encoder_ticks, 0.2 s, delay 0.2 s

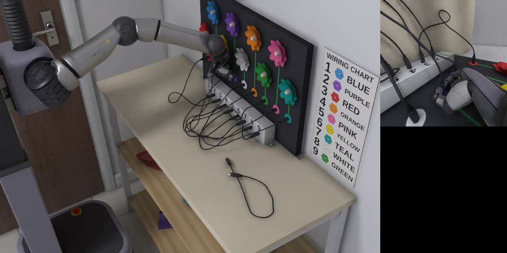R joints 114 -8 -34 56 -108 55 31, 688 -201 123, 57 -31 -76, 0 93 -38, 0, tips 20 31 89, 15 49 93, 5 38 53, -8 36 47. Torso joints 724. Base. Camera -100 -1376 1013, 36 70 -62, 87 -50 -6
3345,1956,1661,2681,818,2671,2401,0,20,31,89,15,49,93,5,38,53,-8,36,47,724,0,0,2048

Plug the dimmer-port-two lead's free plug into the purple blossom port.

3344,1956,1659,2680,818,2670,2403,6,21,26,90,15,53,93,5,38,52,-8,36,47,724,0,0,2048
